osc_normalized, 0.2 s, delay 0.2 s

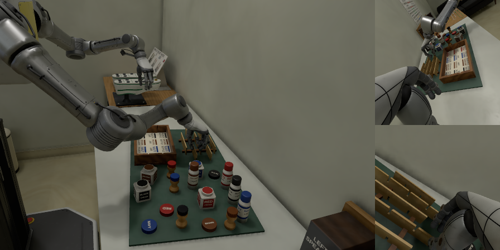R 716 -154 67, 0 0 -100, 99 -15 0, 17, tips 16 34 134, 25 67 136, 7 68 135, -11 44 71. L 573 310 211, 0 0 -100, -34 94 0, 60, tips 12 -13 134, 26 -89 136, 7 -89 135, -11 -44 71. Base. Camera 310 -1050 636, 33 84 -43, 94 -34 7

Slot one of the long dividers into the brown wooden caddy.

[0.000, 0.000, -0.038, 0.000, 0.000, 0.000, 0.97, 0.003, 0.014, 0.000, 0.000, -0.026, -0.005, 0.000, -0.019, 0.000, 0.000, 0.000, 0.000, 0.000, 0.000, 0.000, 0.000, 0.000, 0.000, -0.15, 0.000, 0.000, 0.000, 0.000, 0.000, 0.000, 0.000, 0.000, 0.000, 0.000, 0.000, 0.000, 0.000, 0.000, 0.000]
